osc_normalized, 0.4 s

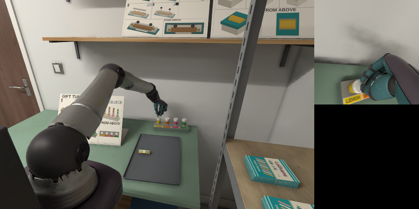R 809 -52 107, -4 2 -100, 87 -50 -5, 0, tips 14 39 124, 21 55 126, 4 55 125, -10 40 66, -21 39 59. Base. Camera -158 -270 612, 89 21 -40, 23 -97 1

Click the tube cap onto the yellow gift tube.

[-0.009, 0.001, -0.099, 0.000, 0.000, 0.000, 1.00, 0.000, 0.000, 0.000, 0.000, 0.000, 0.000, 0.000, 0.000, 0.000, 0.000, 0.000, 0.000, 0.000, 0.000, 0.000, 0.000, 0.000, 0.000]
